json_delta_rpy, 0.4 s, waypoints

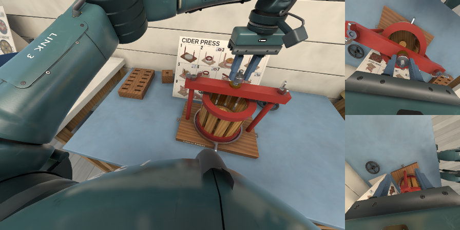R 440 -357 1037, 0 1 -100, -98 19 0, 64. L 476 -95 1000, 0 0 -100, -24 97 0, 33. Base. Head 14 51. Camera 103 19 1219, 61 16 -77, 25 -97 0

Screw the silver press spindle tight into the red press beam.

{"right": {"position": {"x": 0.3, "y": 0.0, "z": -0.3}}, "left": {"position": {"x": 2.0, "y": 0.4, "z": -0.4}, "rotation": {"roll": 0.6, "pitch": -0.1, "yaw": -54.0}, "grip": 0.00}, "base": {"forward": 0.0, "left": 0.1, "turn_left": 0.0}, "head": {"pan": -0.1, "tilt": 0.0}}
